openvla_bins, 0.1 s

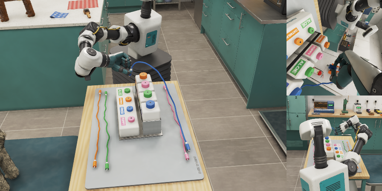R -46 -109 1293, 89 45 11, 15 -49 86, 1, tips 17 34 106, 19 56 109, 7 45 63, -10 43 56, -22 41 51. Base. Camera 1741, -3 -82 -57

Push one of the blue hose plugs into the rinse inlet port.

125 134 129 129 136 125 0 128 128 128 128 128 128 128 128 128 128 128 128 128 128 128 128 128 128
